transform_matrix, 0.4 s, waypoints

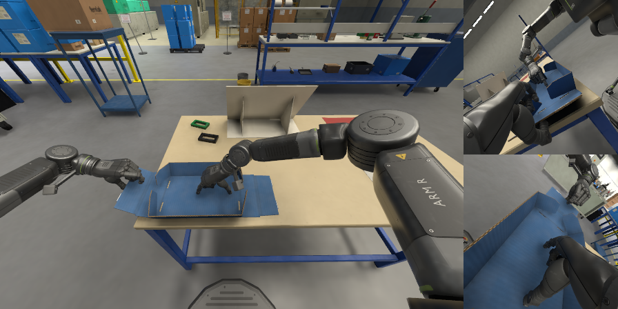R 447 70 12, 1 0 -100, -1 100 0, 76, tips 15 -15 122, 15 108 122, 6 44 74, -10 40 66, -21 39 59. L 442 341 60, 1 -47 -89, -1 89 -47, 27, tips 16 -18 107, 16 -75 108, 6 -44 74, -10 -40 66, -22 -39 60. Base. Head 0 39. Camera 120 2 531, 72 0 -70, 0 -100 0
right matrix: -1.000 -0.010 0.006 0.447 -0.010 1.000 -0.003 0.070 -0.006 -0.003 -1.000 0.012; gripper: 0.076; thumb: 0.015 -0.015 0.122; index: 0.015 0.108 0.122; middle: 0.006 0.044 0.074; ring: -0.010 0.040 0.066; little: -0.021 0.039 0.059
left matrix: -1.000 -0.014 0.010 0.442 -0.017 0.885 -0.465 0.341 -0.002 -0.465 -0.885 0.060; gripper: 0.027; thumb: 0.016 -0.018 0.107; index: 0.016 -0.075 0.108; middle: 0.006 -0.044 0.074; ring: -0.010 -0.040 0.066; little: -0.022 -0.039 0.060
base: 0.000 0.000 0.000
head: 0.000 0.682

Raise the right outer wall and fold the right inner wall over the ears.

right matrix: -1.000 -0.013 0.001 0.445 -0.013 1.000 -0.005 0.069 -0.001 -0.005 -1.000 -0.002; gripper: 0.061; thumb: 0.013 -0.007 0.123; index: 0.016 0.093 0.127; little: -0.021 0.038 0.059
left matrix: -1.000 -0.015 0.010 0.443 -0.017 0.928 -0.371 0.313 -0.004 -0.372 -0.928 0.092; gripper: 0.026; thumb: 0.016 -0.019 0.107; index: 0.016 -0.076 0.107; middle: 0.006 -0.044 0.075; ring: -0.010 -0.041 0.066; little: -0.021 -0.039 0.060
